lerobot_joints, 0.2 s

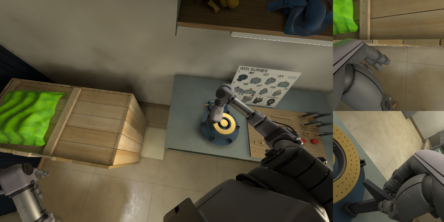R joints -13 45 103 79 -106 -140, 258 -404 167, 14 22 -97, -85 52 0, 2, tips 16 38 124, 21 55 125, 5 53 125, -12 43 56, -28 40 51. L joints 12 37 99 23 -105 0, 410 524 292, -54 21 -81, -84 -13 52, 96, tips 15 12 123, 26 -105 124, 5 -106 125, -16 -106 122, -40 -102 103. Torso joints 786. Base. Camera 208 -29 943, 31 -19 -93, -53 -85 0
{"right_j1.pos": -12.9, "right_j2.pos": 45.4, "right_j3.pos": 103.2, "right_j4.pos": 79.0, "right_j5.pos": -105.6, "right_j6.pos": -140.4, "right_grip.pos": 2, "right_thumb_x.pos": 15.5, "right_thumb_y.pos": 37.6, "right_thumb_z.pos": 124.0, "right_index_x.pos": 21.1, "right_index_y.pos": 55.2, "right_index_z.pos": 125.0, "right_middle_x.pos": 5.0, "right_middle_y.pos": 53.4, "right_middle_z.pos": 124.8, "right_ring_x.pos": -11.8, "right_ring_y.pos": 42.7, "right_ring_z.pos": 56.0, "right_little_x.pos": -27.8, "right_little_y.pos": 40.2, "right_little_z.pos": 50.8, "left_j1.pos": 12.0, "left_j2.pos": 37.4, "left_j3.pos": 98.6, "left_j4.pos": 23.3, "left_j5.pos": -105.0, "left_j6.pos": 0.3, "left_grip.pos": 100, "left_thumb_x.pos": 15.0, "left_thumb_y.pos": 12.0, "left_thumb_z.pos": 123.1, "left_index_x.pos": 25.9, "left_index_y.pos": -105.4, "left_index_z.pos": 124.4, "left_middle_x.pos": 5.0, "left_middle_y.pos": -106.2, "left_middle_z.pos": 125.3, "left_ring_x.pos": -16.1, "left_ring_y.pos": -106.4, "left_ring_z.pos": 121.7, "left_little_x.pos": -39.7, "left_little_y.pos": -102.0, "left_little_z.pos": 103.2, "t1.pos": 785.9, "forward.pos": 0.0, "left.pos": 0.0, "turn_left.pos": 0.0}

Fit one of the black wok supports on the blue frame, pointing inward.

{"right_j1.pos": -12.7, "right_j2.pos": 45.3, "right_j3.pos": 103.1, "right_j4.pos": 78.8, "right_j5.pos": -105.9, "right_j6.pos": -140.4, "right_grip.pos": 1, "right_thumb_x.pos": 18.5, "right_thumb_y.pos": 65.8, "right_thumb_z.pos": 110.9, "right_index_x.pos": 20.1, "right_index_y.pos": 40.1, "right_index_z.pos": 118.3, "right_middle_x.pos": 5.0, "right_middle_y.pos": 37.8, "right_middle_z.pos": 115.3, "right_ring_x.pos": -11.7, "right_ring_y.pos": 42.8, "right_ring_z.pos": 56.0, "right_little_x.pos": -27.6, "right_little_y.pos": 40.4, "right_little_z.pos": 50.9, "left_j1.pos": 11.9, "left_j2.pos": 37.4, "left_j3.pos": 98.6, "left_j4.pos": 23.3, "left_j5.pos": -105.0, "left_j6.pos": 0.3, "left_grip.pos": 100, "left_thumb_x.pos": 15.0, "left_thumb_y.pos": 12.0, "left_thumb_z.pos": 123.1, "left_index_x.pos": 25.9, "left_index_y.pos": -105.4, "left_index_z.pos": 124.4, "left_middle_x.pos": 5.0, "left_middle_y.pos": -106.2, "left_middle_z.pos": 125.3, "left_ring_x.pos": -16.1, "left_ring_y.pos": -106.4, "left_ring_z.pos": 121.7, "left_little_x.pos": -39.7, "left_little_y.pos": -102.0, "left_little_z.pos": 103.2, "t1.pos": 785.9, "forward.pos": 0.0, "left.pos": 0.0, "turn_left.pos": 0.0}
